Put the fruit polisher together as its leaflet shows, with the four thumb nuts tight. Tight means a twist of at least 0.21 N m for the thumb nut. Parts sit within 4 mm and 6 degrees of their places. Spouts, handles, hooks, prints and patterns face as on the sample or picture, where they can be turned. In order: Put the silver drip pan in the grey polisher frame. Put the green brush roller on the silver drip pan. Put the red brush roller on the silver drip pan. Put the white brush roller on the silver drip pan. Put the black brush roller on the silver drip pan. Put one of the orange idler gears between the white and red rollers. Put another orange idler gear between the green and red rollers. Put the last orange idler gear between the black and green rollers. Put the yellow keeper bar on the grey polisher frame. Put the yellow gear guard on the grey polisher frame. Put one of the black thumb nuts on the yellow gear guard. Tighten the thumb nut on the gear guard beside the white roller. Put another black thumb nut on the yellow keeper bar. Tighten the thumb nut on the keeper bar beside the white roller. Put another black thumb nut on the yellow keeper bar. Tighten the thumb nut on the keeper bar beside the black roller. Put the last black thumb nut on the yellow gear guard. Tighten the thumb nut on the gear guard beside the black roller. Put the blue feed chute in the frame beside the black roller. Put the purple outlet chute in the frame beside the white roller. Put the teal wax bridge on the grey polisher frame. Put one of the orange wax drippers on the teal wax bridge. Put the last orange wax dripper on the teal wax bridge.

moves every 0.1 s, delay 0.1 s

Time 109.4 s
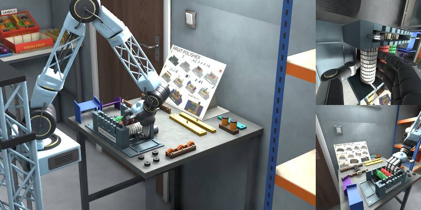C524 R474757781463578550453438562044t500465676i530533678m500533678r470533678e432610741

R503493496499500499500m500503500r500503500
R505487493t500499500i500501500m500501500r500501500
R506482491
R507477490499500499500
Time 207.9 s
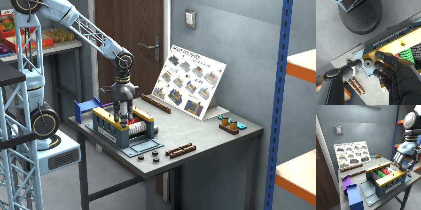C524 R463739763500600500482500598034t500470676i530526678m500527678r470526678e379599728

R499500500500455500500
R499500500501456500500
R500500499500456500500
R500500499500455500500
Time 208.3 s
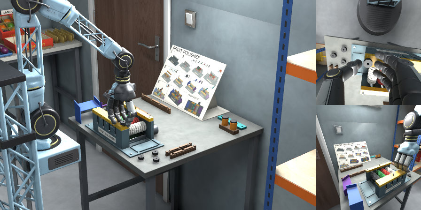C524 R463739763499600500427500569034t500470676i530526678m500527678r470526678e380599728

R500500500500455500500
R500500500501456500500
R500500500501460500500
R500502499500469500500
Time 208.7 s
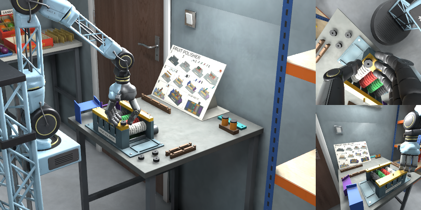C524 R463739763499600500401499512034t500470676i530526678m500527678r470526678e380599727

R500502500500480500500
R500501500
hold
hold
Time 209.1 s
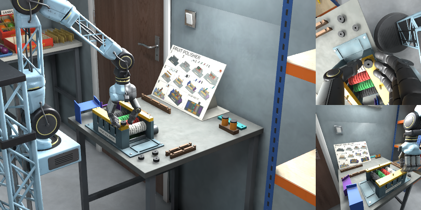C524 R463740763499600500402499481034t500470676i530526678m500527678r470526678e380599727

hold
R501500501t500503500i500498500m500497500r500498500
R501500501500501500500t500506500i500494500m500494500r500494500
R501500501500503500500t500509500i500491500m500491500r500491500
R500500500500505500500t500511500i500490500m500490500r500490500
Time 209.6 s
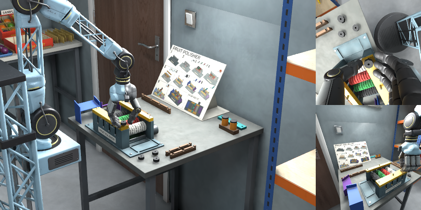C524 R463740763499600500402499482029t500473676i530524678m500525678r470524678e381599727

R500500500500508500500t500501499i500502500m500500499r500502500
R500500500500513500500t500503497i500503499m500498498r500503499
R500501500500522500500t500507496i500501499m500495497r500501499
R500500500499531500500t500504497i500500499m500496498r500500499
